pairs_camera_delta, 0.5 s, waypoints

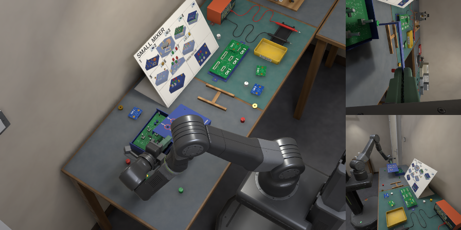R -17 95 1710, 57 -55 61, 9 -70 -71, 1. Base. Camera 1652, -6 -53 -85

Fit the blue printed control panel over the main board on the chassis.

position x=-102 y=+0 z=+35 rotation rx=+3.1 ry=+1.2 rz=-2.3 grip=-1 | base forward=+0 left=+0 turn_left=+0.0
